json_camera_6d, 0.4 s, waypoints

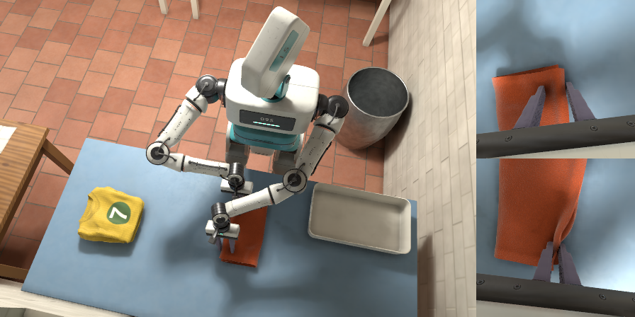R 1 196 1567, 4 55 83, -98 -14 14, 12. L -50 382 1489, 7 70 71, -97 -11 21, 44. Base. Camera 1536, 1 -41 -91
{"right": {"position": [0.001, 0.196, 1.567], "rotation": [-0.195, 0.822, -0.535, -0.980, -0.142, 0.138], "gripper": 0.012}, "left": {"position": [-0.050, 0.382, 1.489], "rotation": [-0.227, 0.709, -0.668, -0.971, -0.114, 0.209], "gripper": 0.044}, "base": [0.000, 0.000, 0.000]}

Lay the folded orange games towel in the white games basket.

{"right": {"position": [0.000, 0.197, 1.568], "rotation": [-0.195, 0.822, -0.535, -0.980, -0.143, 0.138], "gripper": 0.006}, "left": {"position": [-0.046, 0.384, 1.491], "rotation": [-0.227, 0.699, -0.678, -0.971, -0.113, 0.208], "gripper": 0.031}, "base": [0.000, 0.000, 0.000]}
